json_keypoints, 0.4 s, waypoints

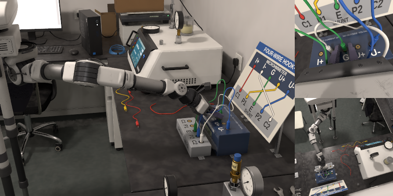R 1017 -254 123, 83 -7 -56, -8 -100 0, 27. Camera 418 -1430 804, 22 88 -42, 97 -24 -1
{"arm": {"points": [917.7, -245.9, 190.5, 1018.8, -230.3, 123.4, 1015.2, -277.3, 123.6]}}

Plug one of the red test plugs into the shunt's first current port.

{"arm": {"points": [790.8, -228.0, 272.3, 890.3, -213.2, 202.7, 886.9, -260.1, 203.9]}}
